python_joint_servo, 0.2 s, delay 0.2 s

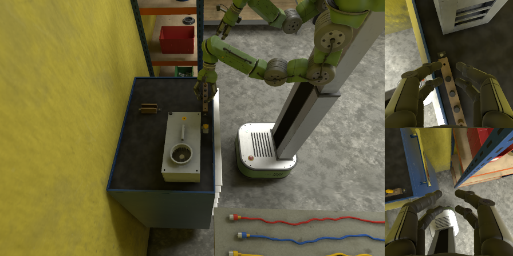R joints -6 -56 94 91 122 135 -127, 431 -196 182, 39 -9 -91, -21 -98 1, 24, tips 18 -20 147, 18 20 147, -18 20 146, -18 -20 147. L joints -18 -10 67 54 100 139 -62, 524 168 68, 13 41 -90, 95 -31 0, 26, tips 18 21 147, 18 -21 146, -18 -20 146, -18 21 147. Torso joints 824. Base. Camera 542 920 926, 4 -55 -83, -100 -2 -3
right.servo_j([-0.098, -0.980, 1.643, 1.597, 2.123, 2.363, -2.213])
right.gripper.move(0.024)
right.move_thumb(0.018, -0.020, 0.147)
right.move_index(0.018, 0.020, 0.147)
right.move_middle(-0.018, 0.020, 0.146)
right.move_ring(-0.018, -0.020, 0.147)
left.servo_j([-0.314, -0.181, 1.171, 0.938, 1.746, 2.420, -1.087])
left.gripper.move(0.026)
left.move_thumb(0.018, 0.021, 0.147)
left.move_index(0.018, -0.021, 0.146)
left.move_middle(-0.018, -0.020, 0.146)
left.move_ring(-0.018, 0.021, 0.147)
torso.move(0.824)
base.move(0.000, 0.000, 0.000)

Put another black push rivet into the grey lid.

right.servo_j([-0.098, -0.979, 1.643, 1.596, 2.123, 2.362, -2.212])
right.gripper.move(0.023)
right.move_middle(-0.018, 0.020, 0.147)
left.servo_j([-0.309, -0.172, 1.129, 0.951, 1.783, 2.390, -1.057])
left.move_index(0.018, -0.021, 0.147)
left.move_middle(-0.018, -0.020, 0.147)
